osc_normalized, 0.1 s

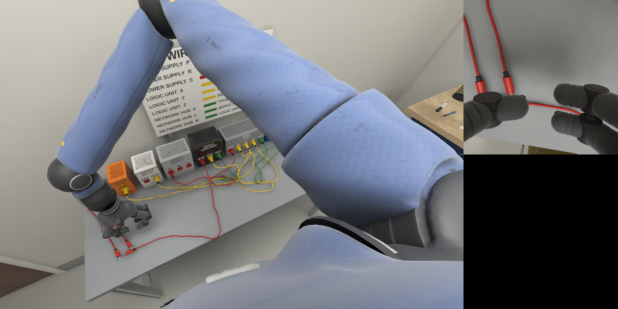R 501 190 89, -2 1 -100, 13 -99 -2, 22, tips 0 -23 158, 15 22 160, -15 22 160. Base. Head -26 52. Camera 126 -34 831, 56 -27 -79, -44 -90 0

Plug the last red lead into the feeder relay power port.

[-0.041, 0.088, -0.027, -0.012, -0.001, 0.116, 0.70, 0.000, 0.000, 0.000, 0.000, 0.000, 0.000, 0.000, 0.000, 0.000, 0.000, 0.000, 0.000, 0.000, 0.000]
